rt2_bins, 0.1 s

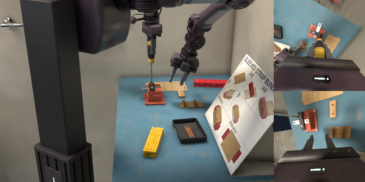R 464 -131 118, -1 38 -93, 53 -78 -32, 40. L 475 2 232, 0 0 -100, 61 80 0, 29. Base. Camera -843 -795 707, 76 51 -40, 55 -84 -2

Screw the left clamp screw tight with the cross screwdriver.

0 128 128 128 128 128 128 162 128 128 128 127 128 109 255 128 128 128
